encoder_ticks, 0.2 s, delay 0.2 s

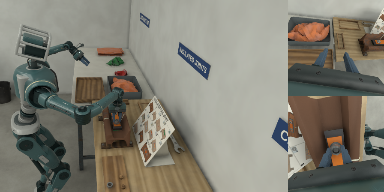R joints 82 56 -76 92 -95 97 133, 493 -319 135, 0 0 -100, -99 13 0, 29. L joints 71 88 -43 125 -85 66 15, 440 309 320, 67 -32 -66, -43 -90 1, 50. Torso joints 395. Base. Camera 17 -1610 1018, 41 80 -45, 91 -41 9
2978,2685,1181,3098,972,3153,3559,29,2861,3048,1554,3469,1077,2801,2218,50,395,0,0,2048

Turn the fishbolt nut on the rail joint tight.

2986,2685,1172,3097,977,3151,3782,17,2861,3047,1555,3469,1077,2802,2218,50,394,0,0,2048
